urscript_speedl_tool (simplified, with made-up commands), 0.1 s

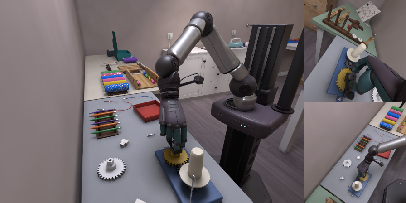R 73 346 430, 0 100 2, 10 2 -99, 32, tips 15 23 124, 23 70 126, 6 70 125, -10 41 64, -22 40 58. Camera 435, -1 43 90, 100 1 0

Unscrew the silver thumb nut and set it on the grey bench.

speedl(in_tool([0.000, 0.000, 0.000, 0.03, -0.01, 1.60]), a=5)
rq_move(169)
set_thumb([0.000, 0.000, 0.000])
set_index([0.000, 0.000, 0.000])
set_middle([0.000, 0.000, 0.000])
set_ring([0.000, -0.002, 0.009])
set_little([-0.005, -0.009, 0.010])
